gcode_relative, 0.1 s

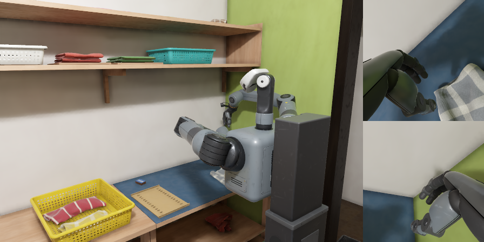R 701 -419 274, 0 0 -100, 91 -42 0, 45, tips 17 16 124, 26 78 124, 6 78 125, -15 78 121. L 573 -190 92, -2 1 -100, -100 3 2, 45, tips 17 -16 124, 26 -77 124, 6 -77 125, -15 -77 121. Base. Camera -601 804 663, 82 -53 -20, -55 -84 -2

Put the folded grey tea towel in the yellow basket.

T2 G91 G1 X0.5 Y-8.8 Z-6.9 A-0.1 B-0.3 C-0.9 S45.5
